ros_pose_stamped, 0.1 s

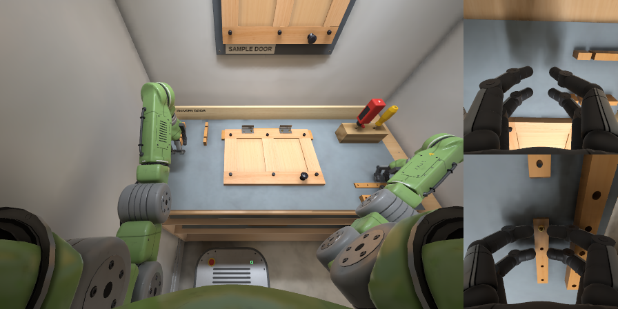R 397 -629 22, 0 0 -100, -100 0 0, 16, tips 19 -16 131, 18 16 131, -18 16 131, -18 -15 131. L 535 218 103, 0 0 -100, 100 0 0, 22, tips 19 19 146, 18 -19 147, -18 -20 147, -18 20 146. Base. Head 0 56. Camera 105 -2 684, 56 0 -83, 0 -100 0
right_pose: {position: {x: 0.3969, y: -0.6290, z: 0.0223}, orientation: {x: -0.706, y: 0.708, z: 0.002, w: 0.001}}
right_gripper: {position: 0.0158}
right_thumb: {thumb_x: 0.0190, thumb_y: -0.0159, thumb_z: 0.1306}
right_index: {index_x: 0.0184, index_y: 0.0158, index_z: 0.1309}
right_middle: {middle_x: -0.0184, middle_y: 0.0159, middle_z: 0.1305}
right_ring: {ring_x: -0.0184, ring_y: -0.0154, ring_z: 0.1307}
left_pose: {position: {x: 0.5349, y: 0.2178, z: 0.1027}, orientation: {x: 0.709, y: 0.706, z: 0.000, w: 0.000}}
left_gripper: {position: 0.0224}
left_thumb: {thumb_x: 0.0185, thumb_y: 0.0194, thumb_z: 0.1465}
left_index: {index_x: 0.0184, index_y: -0.0191, index_z: 0.1468}
left_middle: {middle_x: -0.0184, middle_y: -0.0196, middle_z: 0.1467}
left_ring: {ring_x: -0.0184, ring_y: 0.0199, ring_z: 0.1465}
base: {forward: 0.0000, left: 0.0000, turn_left: 0.000}
head: {pan: -0.002, tilt: 0.978}

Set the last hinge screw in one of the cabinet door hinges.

right_pose: {position: {x: 0.3966, y: -0.6292, z: 0.0226}, orientation: {x: -0.706, y: 0.708, z: 0.001, w: 0.001}}
right_gripper: {position: 0.0120}
right_thumb: {thumb_x: 0.0180, thumb_y: -0.0129, thumb_z: 0.1306}
right_index: {index_x: 0.0184, index_y: 0.0128, index_z: 0.1309}
right_middle: {middle_x: -0.0184, middle_y: 0.0129, middle_z: 0.1305}
right_ring: {ring_x: -0.0184, ring_y: -0.0124, ring_z: 0.1307}
left_pose: {position: {x: 0.5347, y: 0.2177, z: 0.1028}, orientation: {x: 0.709, y: 0.706, z: 0.000, w: 0.000}}
left_gripper: {position: 0.0225}
left_thumb: {thumb_x: 0.0185, thumb_y: 0.0193, thumb_z: 0.1467}
left_index: {index_x: 0.0184, index_y: -0.0194, index_z: 0.1473}
left_middle: {middle_x: -0.0184, middle_y: -0.0199, middle_z: 0.1468}
left_ring: {ring_x: -0.0184, ring_y: 0.0200, ring_z: 0.1464}
